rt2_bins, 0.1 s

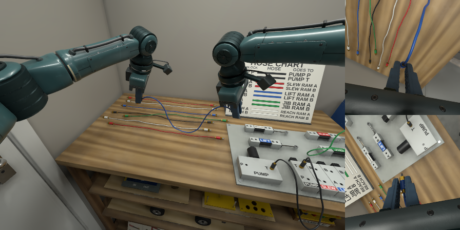R 516 -206 1086, 13 -36 -92, -79 52 -31, 11. L 613 125 1086, 21 22 -95, -98 6 -20, 11. Base. Head 0 34. Camera 118 0 1348, 83 0 -56, 0 -100 0

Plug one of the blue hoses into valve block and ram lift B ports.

0 127 127 131 131 126 125 254 127 123 131 123 128 129 254 128 128 128 128 128
